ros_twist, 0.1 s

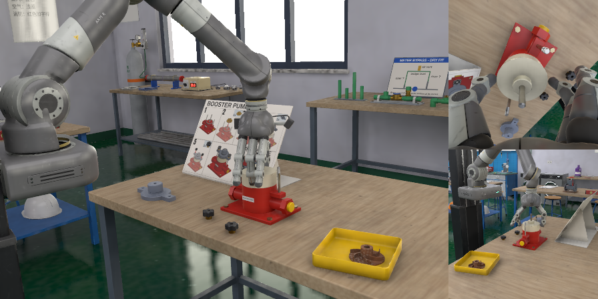R 614 -85 121, 0 0 -100, -82 -58 0, 107, tips 0 -67 176, 30 106 171, 0 63 178, -30 106 170. Base. Camera -169 -1080 484, 54 81 -23, 82 -57 -5

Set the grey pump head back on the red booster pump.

twist: {linear: {x: 0.000, y: 0.000, z: 0.009}, angular: {x: 0.00, y: 0.00, z: 0.00}}
gripper: {position: 0.111}
thumb: {thumb_x: 0.000, thumb_y: -0.018, thumb_z: 0.001}
index: {index_x: 0.000, index_y: 0.033, index_z: -0.023}
middle: {middle_x: 0.000, middle_y: -0.041, middle_z: 0.001}
ring: {ring_x: 0.000, ring_y: 0.049, ring_z: -0.041}
cmd_vel: {linear: {x: 0.000, y: 0.000}, angular: {z: 0.00}}
